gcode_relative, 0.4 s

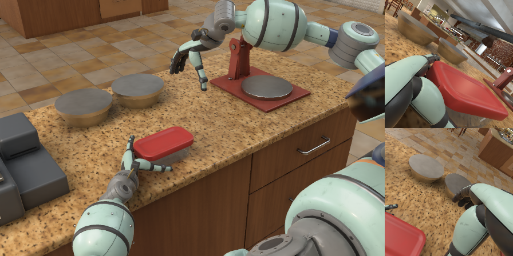R 676 -69 231, 0 11 -99, 100 0 0, 96, tips 15 -22 117, 21 116 118, 4 117 119, -13 117 116. L 667 55 30, 8 -95 -29, -99 -5 -11, 96, tips 15 15 122, 26 -142 99, 4 -109 125, -13 -109 121. Camera -137 524 700, 68 -51 -53, -60 -80 -1

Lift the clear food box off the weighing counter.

T2 G91 G1 X0.0 Y0.0 Z0.0 A0.0 B0.0 C0.0 S87.0
T2 M100 (thumb) -2.6 -38.1 7.2
T2 M100 (middle) 0.1 7.3 -0.2
T2 M100 (ring) -0.5 22.1 2.7
